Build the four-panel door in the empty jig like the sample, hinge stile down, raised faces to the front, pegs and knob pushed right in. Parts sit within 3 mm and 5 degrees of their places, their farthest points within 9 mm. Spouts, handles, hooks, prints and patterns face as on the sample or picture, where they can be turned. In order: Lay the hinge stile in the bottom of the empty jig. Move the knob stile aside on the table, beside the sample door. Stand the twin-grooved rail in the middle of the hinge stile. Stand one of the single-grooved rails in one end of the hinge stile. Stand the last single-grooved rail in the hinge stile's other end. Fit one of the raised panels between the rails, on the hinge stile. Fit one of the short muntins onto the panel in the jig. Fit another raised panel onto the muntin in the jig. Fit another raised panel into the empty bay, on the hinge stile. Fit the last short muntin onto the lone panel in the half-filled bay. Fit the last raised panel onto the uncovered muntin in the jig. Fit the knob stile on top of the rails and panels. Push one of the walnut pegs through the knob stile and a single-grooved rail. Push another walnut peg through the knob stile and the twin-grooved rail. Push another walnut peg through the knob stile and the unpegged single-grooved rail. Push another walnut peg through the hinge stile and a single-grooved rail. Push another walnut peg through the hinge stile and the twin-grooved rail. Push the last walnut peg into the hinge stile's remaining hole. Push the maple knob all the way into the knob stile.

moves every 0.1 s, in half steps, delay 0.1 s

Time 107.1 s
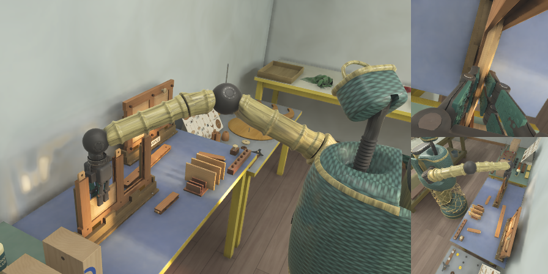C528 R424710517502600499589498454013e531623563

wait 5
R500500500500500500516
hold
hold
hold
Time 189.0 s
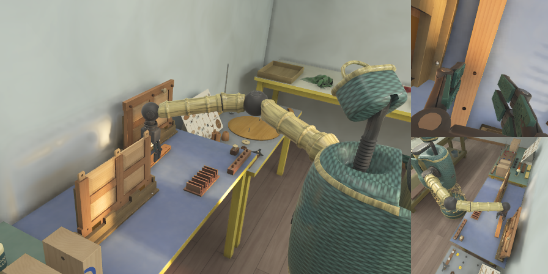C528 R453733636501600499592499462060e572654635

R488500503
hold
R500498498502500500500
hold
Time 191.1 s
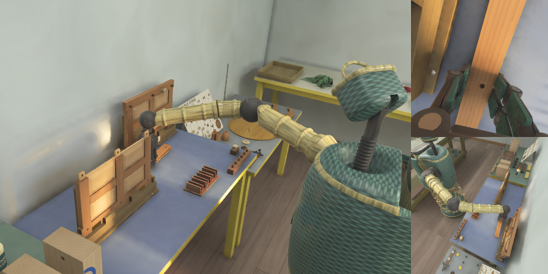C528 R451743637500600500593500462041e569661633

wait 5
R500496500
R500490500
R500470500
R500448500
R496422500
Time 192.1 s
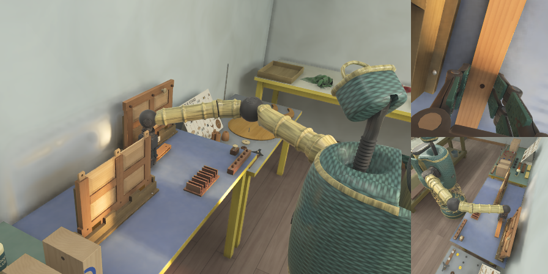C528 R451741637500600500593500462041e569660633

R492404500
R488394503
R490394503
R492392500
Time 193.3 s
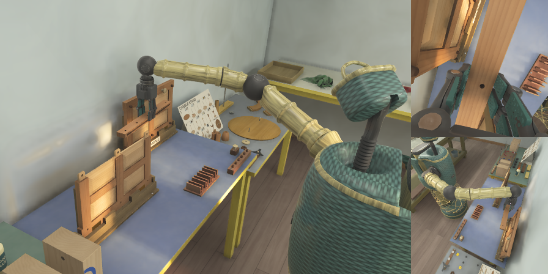C528 R449676636500600500593500464041e568630625

R538412462500468500500
R553436451500464500500
R567464440500464498500
R573498438500464498500
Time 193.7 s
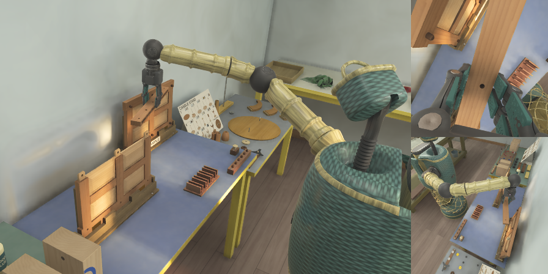C528 R457658628499600501599501486041e576622627

R573524438498464498500
R571546440498464498500
R567560444498462498500
R563570449498462498500e548538539
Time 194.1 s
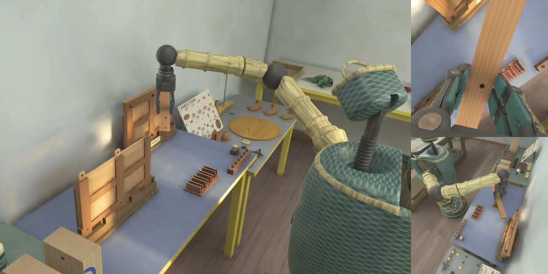C528 R473662615500600501599500513041e590621636

R560574453498464498500
R558580457498464498500
R556582457498464500500
R552584459498464500500
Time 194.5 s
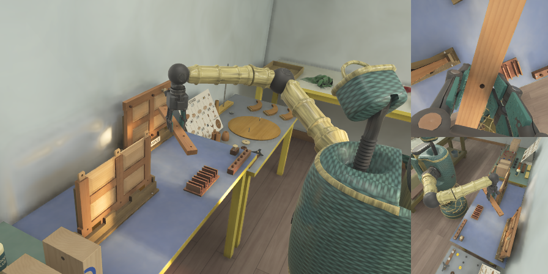C528 R486678605500600501592500540041e599629644

R548586463498464498500e525542523
R546590465498462498500e521546521
R546590467500462500500e521544519
R544588470500464500500e519542517
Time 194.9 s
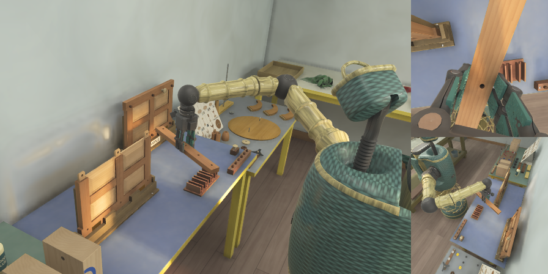C528 R497697597500600500576500565041e606638649

R541590472500466498500
R537592476500464498500
R533590478498466500500
R523574485498478500500
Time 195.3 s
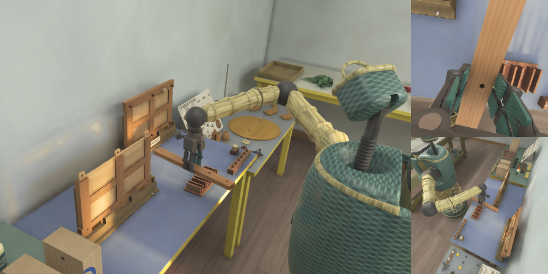C528 R506717591500600501555499583041e609646652

R512552491500488500500e502528506
R504530496
R502514500
R500504500
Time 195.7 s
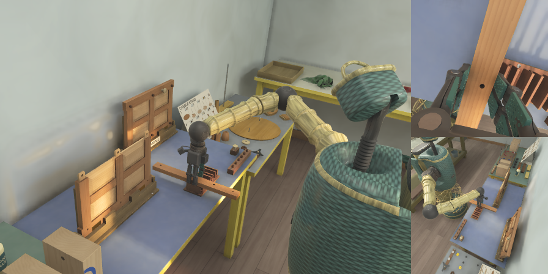C528 R509730589500600500545500589041e609652653

hold
hold
hold
hold
hold
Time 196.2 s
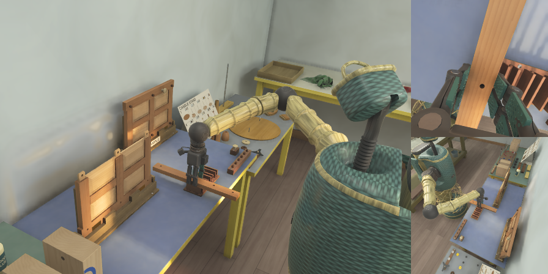C528 R509730589500600500546500589041e609653653

R500502500
R500508500
R500510498
R500506498498500500500
R500502498
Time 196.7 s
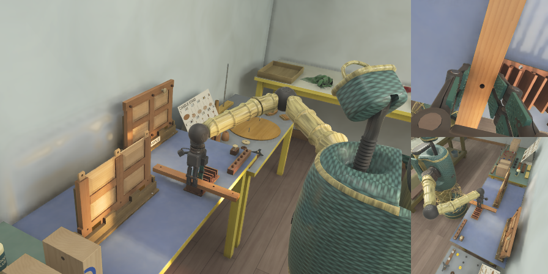C528 R509732589500600500546500589041e609653653

hold
R500502500500500500511
hold
hold
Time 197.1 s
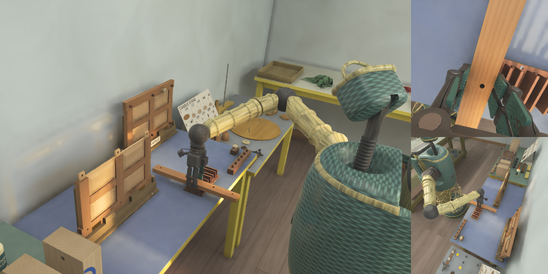C528 R509733589500600499546501589045e609654653

hold
hold
R500498498
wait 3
R500496500
R500490500
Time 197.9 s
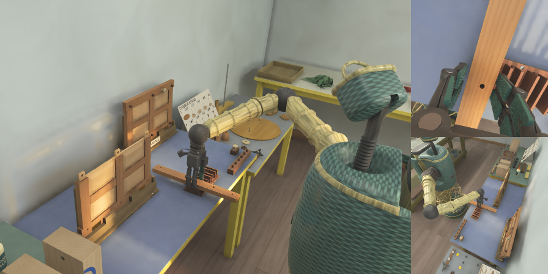C528 R509733589500600499546501589052e609654653

R500478498502500500500
R500470496506500498500
R498476492516500491500
R493486488525500487500
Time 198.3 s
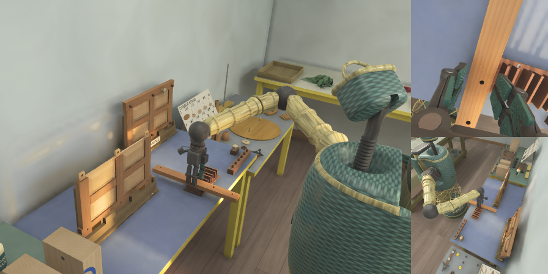C528 R509729589500600501546499589052e609651653

R491494486531500484500
R493500486533500482500e420474460
R493500486533500482500
R493504486535500482500
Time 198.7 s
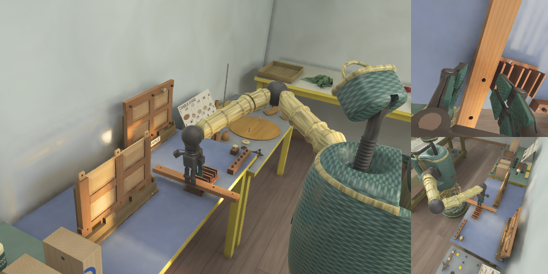C528 R508727586511597522544475586052e594644646

R493504484535500482500e415466443
R493504482533500482500e414442429
R491504484533500482500e413422413
R493504486533500482500e412418397
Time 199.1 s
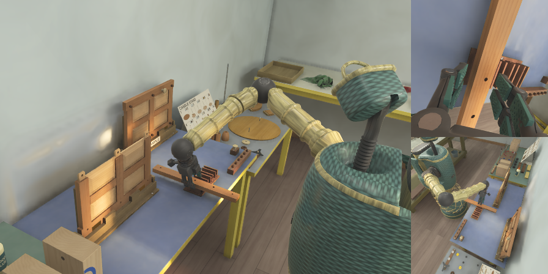C528 R507728583524586545539449577052e576636633

R493504486533500482500e416424388
R493504486533500484492e417434380
R493506486533498484500e419444370
R493506486533498482500e422456362
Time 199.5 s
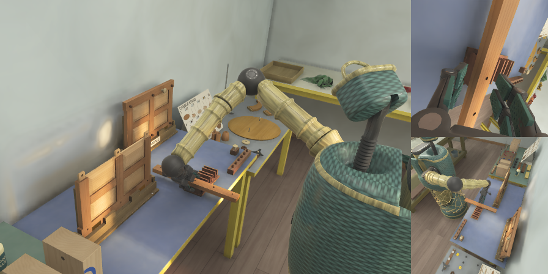C528 R505729581534568565531427560049e557620609

R493506486533500482500e426468356
R493508486533500482500e430482352
R493510488533500482500e436496349
R495510490531500484500e445516375
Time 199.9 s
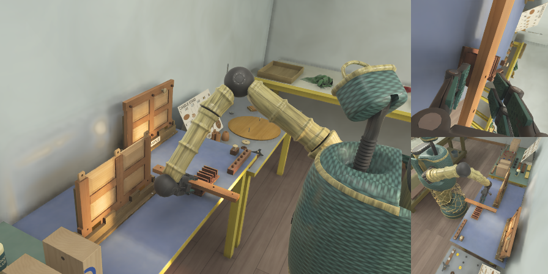C528 R504731579541544580520410539044e541612578

R498508494529500484500
R502510500525500487500
R502508504518500491500
R502502502510498495500
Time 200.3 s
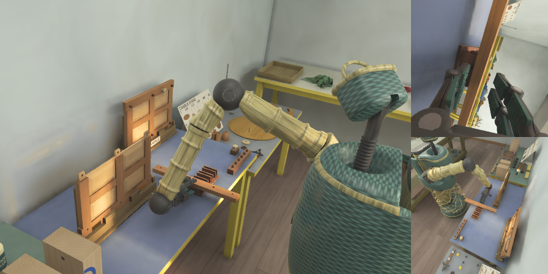C528 R504733578546520587509402518044e531618558

hold
hold
R500500502
hold
